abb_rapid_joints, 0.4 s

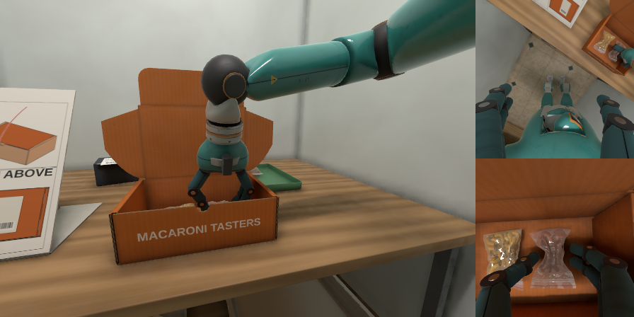R joints 83 82 -70 128 -114 80 10, 454 -290 36, 27 -15 -95, -50 -87 0, 46, tips 0 -32 146, 12 31 147, -12 31 147. L joints 128 46 -48 103 -59 116 8, 350 41 370, 0 0 -100, 0 -100 0, 126, tips 0 75 145, 12 -74 147, -12 -74 147. Torso joints 418. Base. Head -44 11. Camera 168 -64 204, 71 -68 -20, -69 -72 0
T_ROB_R: MoveAbsJ [83.4,82.3,-70.3,128.2,-114.2,80.3,9.9], vmax, fine, tool0;
T_ROB_R: g_MoveTo 46.4;
T_ROB_R: Set_thumb [0.0,-32.4,145.7];
T_ROB_R: Set_index [11.5,31.1,146.5];
T_ROB_R: Set_middle [-11.5,31.2,146.9];
T_ROB_L: MoveAbsJ [128.3,45.8,-48.2,103.0,-59.1,115.8,8.2], vmax, fine, tool0;
T_ROB_L: g_MoveTo 126.1;
T_ROB_L: Set_thumb [0.0,75.1,145.4];
T_ROB_L: Set_index [11.5,-74.0,146.5];
T_ROB_L: Set_middle [-11.5,-74.1,146.5];
Set_torso [418.1];
Set_base [0.0,0.0,0.0];
Set_head [-43.6,11.3];

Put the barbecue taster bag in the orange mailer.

T_ROB_R: MoveAbsJ [84.5,83.0,-69.5,128.8,-112.5,81.3,9.7], vmax, fine, tool0;
T_ROB_R: g_MoveTo 49.9;
T_ROB_R: Set_thumb [0.0,-34.0,145.6];
T_ROB_R: Set_index [11.5,33.2,146.4];
T_ROB_R: Set_middle [-11.5,33.0,146.8];
T_ROB_L: MoveAbsJ [128.2,45.9,-48.2,103.1,-59.0,115.7,8.3], vmax, fine, tool0;
Set_head [-43.5,11.3];
